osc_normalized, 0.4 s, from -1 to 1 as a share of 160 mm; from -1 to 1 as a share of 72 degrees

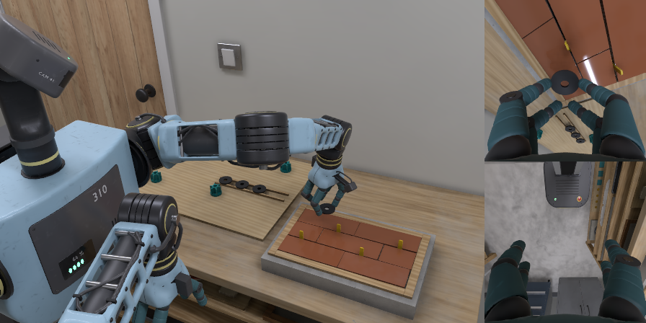R 284 -21 211, 0 0 -100, 0 100 0, 112, tips 19 -66 131, 19 66 131, -19 66 131, -19 -66 131. L 347 525 104, -13 9 -99, -47 -88 -1, 36, tips 19 26 131, 19 -27 131, -19 -12 128, -19 12 128. Base. Camera 676 -406 832, -44 73 -52, 88 47 -7

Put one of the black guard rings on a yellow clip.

[0.000, 0.000, 0.000, 0.000, 0.000, 0.000, -1.00, 0.000, 0.000, 0.000, 0.000, 0.000, 0.000, 0.000, 0.000, 0.000, 0.000, 0.000, 0.000, 0.048, -0.031, -0.030, 0.000, 0.000, -0.013, 0.62, 0.000, 0.000, 0.000, 0.000, 0.000, 0.000, 0.000, 0.000, 0.000, 0.000, 0.000, 0.000, 0.000, 0.000, 0.000]
